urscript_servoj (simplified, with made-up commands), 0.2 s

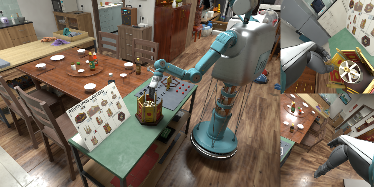R joints 121 21 -60 83 77 -115 57, 460 -109 691, 0 0 -100, 100 0 0, 96, tips 15 -12 123, 21 106 124, 4 106 125. L joints 17 29 55 87 -31 -96 54, 204 734 227, -2 6 -100, 54 -84 -6, 26, tips 15 -26 125, 22 -67 125, 4 -68 125. Torso joints 404. Base. Camera -550 1433 927, 65 -51 -55, -62 -79 0
right: servoj([2.1086, 0.3597, -1.0436, 1.4544, 1.3417, -2.0088, 1.0010])
right: rq_move(0)
right: set_thumb([0.015, -0.012, 0.123])
right: set_index([0.021, 0.106, 0.124])
right: set_middle([0.004, 0.106, 0.125])
left: servoj([0.2919, 0.4996, 0.9679, 1.5148, -0.5422, -1.6739, 0.9497])
left: rq_move(185)
left: set_thumb([0.015, -0.026, 0.125])
left: set_index([0.022, -0.067, 0.125])
left: set_middle([0.004, -0.068, 0.125])
set_torso([0.404])
set_base([0.000, 0.000, 0.0000])

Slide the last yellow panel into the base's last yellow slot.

right: servoj([2.1084, 0.3605, -1.0431, 1.4556, 1.3418, -2.0085, 1.0015])
left: servoj([0.2426, 0.4131, 0.9332, 1.6980, -0.4863, -1.7031, 0.8325])
left: rq_move(186)
